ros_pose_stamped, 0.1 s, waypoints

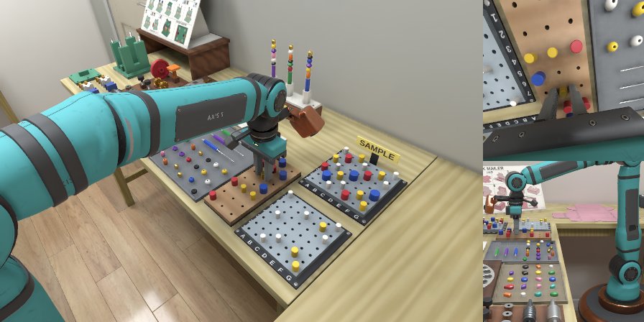R 607 168 18, 0 0 -100, -8 100 0, 23. Camera 232 -296 565, 42 64 -65, 80 -59 -6
pose: {position: {x: 0.6069, y: 0.1680, z: 0.0178}, orientation: {x: 0.041, y: -0.999, z: -0.001, w: 0.001}}
gripper: {position: 0.0235}

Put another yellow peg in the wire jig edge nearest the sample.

pose: {position: {x: 0.6071, y: 0.1680, z: 0.0183}, orientation: {x: 0.043, y: -0.999, z: -0.002, w: 0.002}}
